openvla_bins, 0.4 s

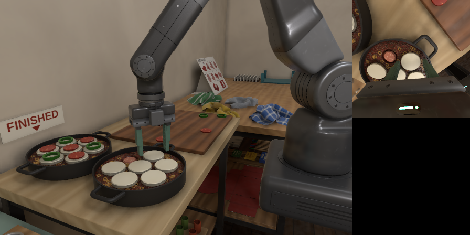R -61 82 639, 2 96 29, 92 -13 38, 61. Base. Camera 320, -1 -96 -29

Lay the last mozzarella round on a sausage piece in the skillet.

129 102 181 128 122 127 166 128 128 128
